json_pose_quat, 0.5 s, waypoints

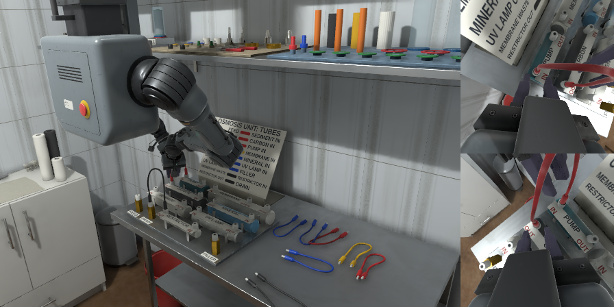R 393 239 976, 28 50 -82, 88 -48 0, 30. L 487 305 979, 16 -56 -82, -96 -27 0, 30. Base. Camera -513 -955 1615, 69 64 -35, 67 -74 -3
{"right": {"position": [0.393, 0.239, 0.976], "rotation": [0.150, -0.821, -0.487, -0.258], "gripper": 0.030}, "left": {"position": [0.487, 0.305, 0.979], "rotation": [0.182, 0.760, -0.575, 0.243], "gripper": 0.030}, "base": [0.000, 0.000, 0.000]}

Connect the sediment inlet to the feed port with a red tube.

{"right": {"position": [0.403, 0.062, 0.972], "rotation": [0.055, -0.662, -0.714, -0.220], "gripper": 0.027}, "left": {"position": [0.397, 0.345, 1.073], "rotation": [0.096, 0.774, -0.600, 0.176], "gripper": 0.036}}
